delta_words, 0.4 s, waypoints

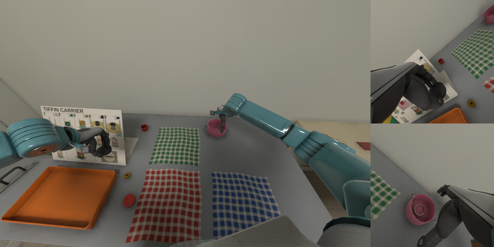R 197 483 511, 0 100 -1, 12 1 99, 96, tips 16 -36 106, 21 129 107, 4 130 108. L -326 411 284, -1 100 0, 5 0 -100, 39, tips 15 -19 124, 21 -71 126, 4 -73 126. Base. Head -15 44. Camera 632, 0 70 72, 100 0 0

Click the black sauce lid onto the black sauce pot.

R right 16 down 41 away 71 cw 9t500500501i500500501m500500500 L right 0 close 14t501482496i499512497m500508498 B500500500
